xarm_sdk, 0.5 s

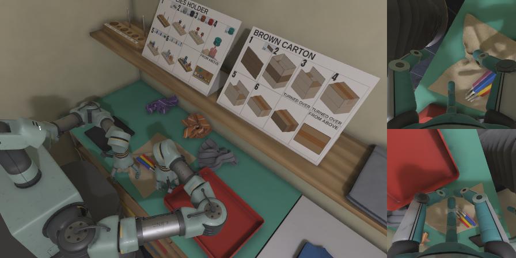R 415 -135 100, 0 0 -100, -46 89 0, 10, tips 0 -13 147, 11 7 147, -11 7 147. L 342 75 37, -3 0 -100, 45 89 -2, 92, tips 0 54 146, 46 -27 147, -47 -27 147. Base. Camera 47 -579 1043, 53 46 -71, 70 -71 6
right.set_servo_cartesian([415.2, -135.3, 99.6, 180.0, 0.3, -152.6])
right.set_gripper_position(63)
right.move_thumb(0.0, -13.3, 146.8)
right.move_index(11.4, 6.6, 146.7)
right.move_middle(-11.4, 6.8, 147.0)
left.set_servo_cartesian([342.3, 75.2, 36.6, -179.1, -1.3, 153.4])
left.set_gripper_position(551)
left.move_thumb(0.0, 54.3, 146.2)
left.move_index(46.5, -27.2, 146.5)
left.move_middle(-46.8, -27.1, 146.6)
base.move(0.0, 0.0, 0.0)

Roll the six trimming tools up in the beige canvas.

right.set_servo_cartesian([415.2, -135.2, 99.6, 180.0, 0.3, -152.6])
right.move_thumb(0.0, -13.7, 146.3)
right.move_index(11.7, 6.4, 146.5)
right.move_middle(-11.9, 6.9, 146.5)
left.set_servo_cartesian([337.0, 72.6, 36.3, -179.1, -1.4, 153.4])
left.set_gripper_position(636)
left.move_thumb(0.0, 62.2, 146.2)
left.move_index(53.7, -31.1, 146.6)
left.move_middle(-52.3, -30.0, 146.7)
base.move(0.1, 0.1, 0.0)
